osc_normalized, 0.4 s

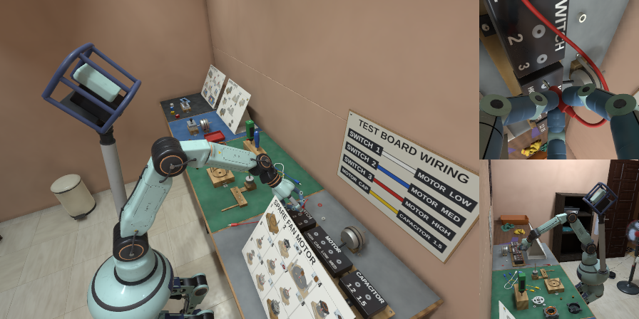R 623 -65 129, 51 -44 -73, 66 -35 67, 6, tips 0 -9 142, 12 5 144, -11 3 143. Base. Camera 251 -664 899, 18 78 -59, 95 -29 -9

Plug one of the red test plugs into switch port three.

[0.101, -0.053, -0.050, 0.074, -0.130, -0.014, 1.00, 0.000, 0.000, 0.000, 0.000, 0.000, 0.000, 0.000, 0.000, 0.000, 0.000, 0.000, 0.000]
